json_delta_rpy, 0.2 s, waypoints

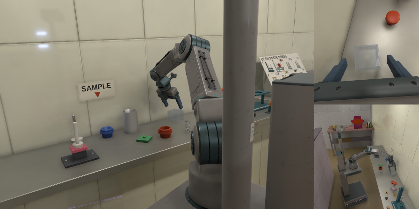R 586 -445 95, 2 -49 -87, -100 -4 0, 91. Base. Camera -257 528 423, 69 -69 -24, -72 -70 -6

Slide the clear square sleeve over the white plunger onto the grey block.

{"arm": {"position": {"x": 0.6, "y": -12.5, "z": -20.2}, "rotation": {"roll": -0.4, "pitch": 0.2, "yaw": -0.5}}}
